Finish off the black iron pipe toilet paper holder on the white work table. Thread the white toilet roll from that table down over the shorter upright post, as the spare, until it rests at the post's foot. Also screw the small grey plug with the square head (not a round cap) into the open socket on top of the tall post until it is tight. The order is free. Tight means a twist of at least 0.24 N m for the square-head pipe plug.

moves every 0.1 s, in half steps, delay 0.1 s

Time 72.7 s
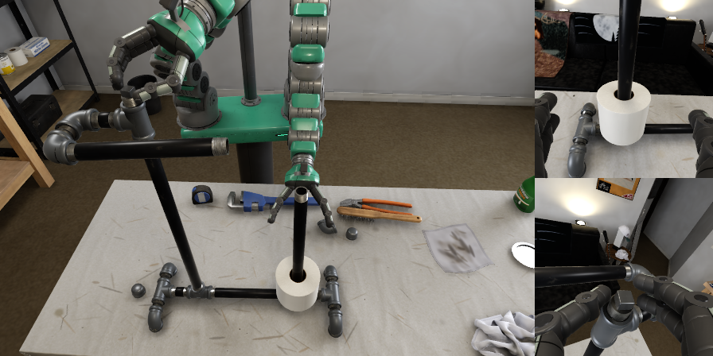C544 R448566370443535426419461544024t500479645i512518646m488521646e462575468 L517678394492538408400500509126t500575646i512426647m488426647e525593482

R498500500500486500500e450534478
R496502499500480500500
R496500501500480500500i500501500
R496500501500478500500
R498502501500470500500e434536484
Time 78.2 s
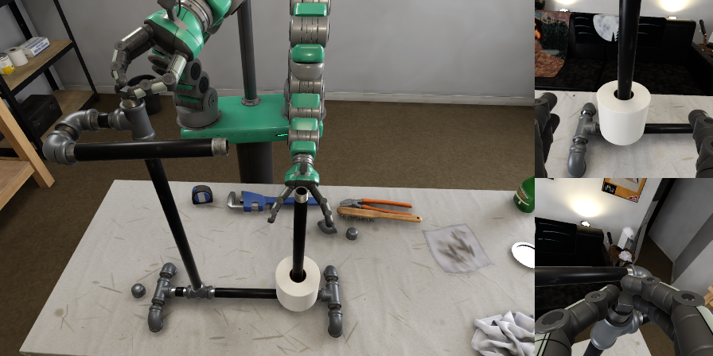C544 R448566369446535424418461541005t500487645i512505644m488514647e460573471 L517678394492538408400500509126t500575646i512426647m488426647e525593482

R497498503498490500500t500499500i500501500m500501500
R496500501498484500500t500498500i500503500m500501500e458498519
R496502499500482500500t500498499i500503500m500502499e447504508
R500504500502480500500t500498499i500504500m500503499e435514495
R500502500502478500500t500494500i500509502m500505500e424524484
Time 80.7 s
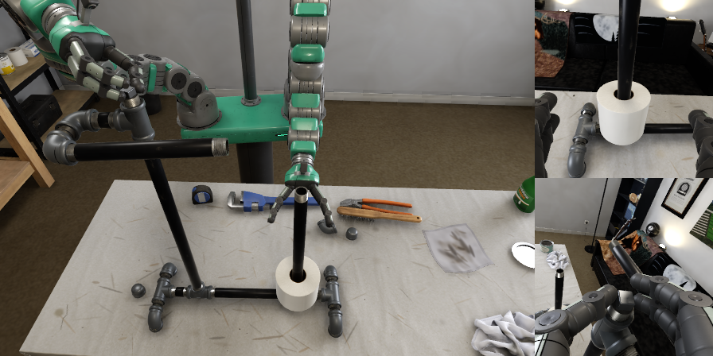C544 R447566370570534438450461422013t500485645i512515647m488515647e382591451 L517678394492538408400500509126t500575646i512426647m488426647e525593482

R503498503500536502500t500517492i500489495m500487494
R505498503500544500500t500525487i500484492m500481492e532488555 L500500500
R503498503500546500500t500518491i500490495m500483493
R504498501500544500500t500511495i500499500m500486495
R502498500500544500500t500506498i500507503m500489496 L500500500
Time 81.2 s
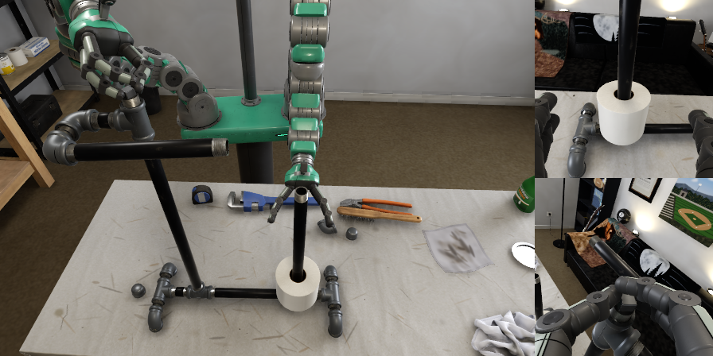C544 R448566370549535420429461441001t500489644i512500640m488515647e388589461 L517678394492538408400500509126t500575646i512426647m488426647e525593482

R504498501500544500500
R504498501498544500500t500506498m500490497
R504500499498544500500
R504500499500544500500i500501501m500491497
R504500499500544500500i500501501
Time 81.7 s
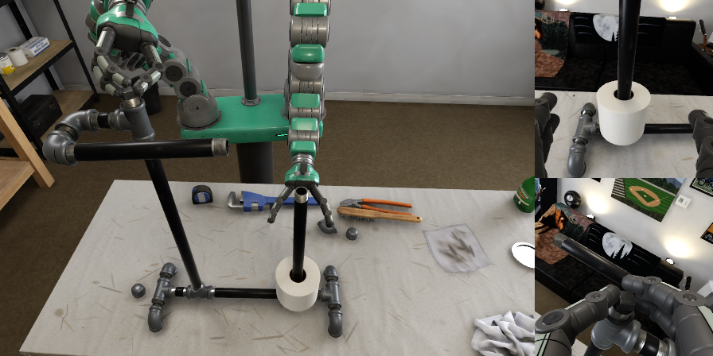C544 R448566370514534407412461472006t500488645i512506643m488515647e402581472 L517678394492538408400500509126t500575646i512426647m488426647e525593482

R504500499500544500500
R505500497500544500500m500492497
R503500497502544500500t500506497i500501500
R503500497500544502500t500507497i500499500m500491497e622474513
R502500499500536502500t500506497i500501500m500493497e611484510
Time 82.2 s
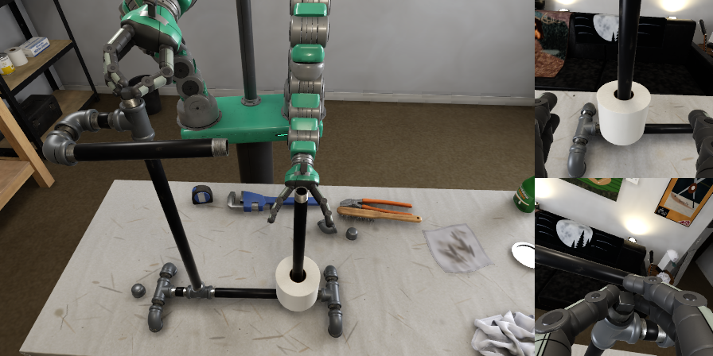C544 R448566369479535409408461507007t500487645i512508644m488514647e426572477 L517678394492538408400500509126t500575646i512426647m488426647e525593482

R504500501500524500500t500507497e586490510
R500496502500516500500t500508497i500499500m500491497e560492508
R500494502498514500500m500491497e543500500
R500498500500512502500t500512495i500496499m500489496e533508490
R500498500500512502500t500515494i500496498m500488495e536506488
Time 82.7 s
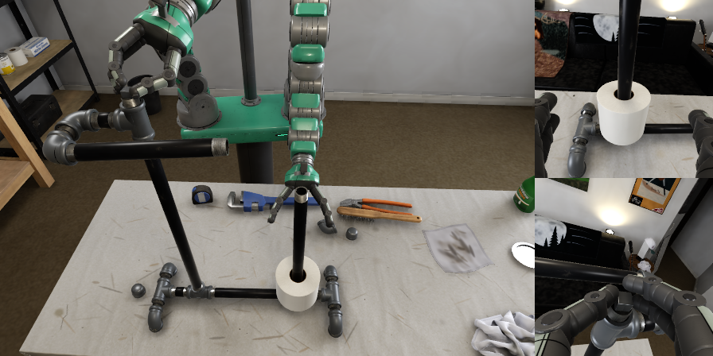C544 R448566369462534414411462524007t500487645i512507644m488514646e446570479 L517678394492538408400500509126t500575646i512426647m488426647e526593482

R500500498500514500500t500515493i500496498e541502491
R502500500500516500500t500507497i500499499m500494498e540504487
R500502500501516502500t500499500i500503501m500500501e533512475
R500498500500516502500t500498500i500504502m500501500e535510473
R502500499500518502500t500498500i500505502m500502500e542506479
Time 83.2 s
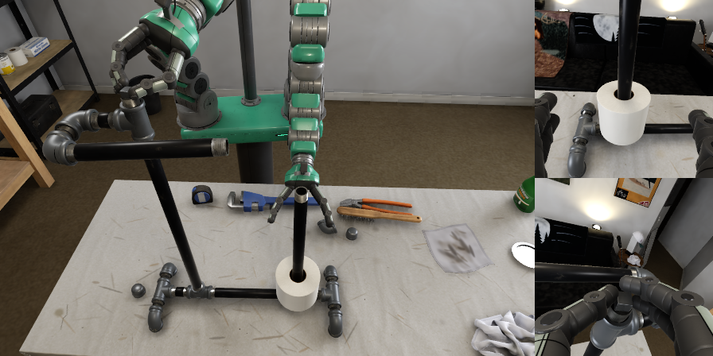C544 R448566369452535419415461534007t500486645i512505643m488514647e454572474 L517678394492538408400500509126t500575646i512426647m488426647e526593482

R502502499500518500500t500498500i500504501m500502499e543510475
R502504499500516500500t500497500i500504501m500504500e534518471
Rt500495500i500509501m500505500e517514479
R501502502500504502500i500510501m500504500
Ri500508501
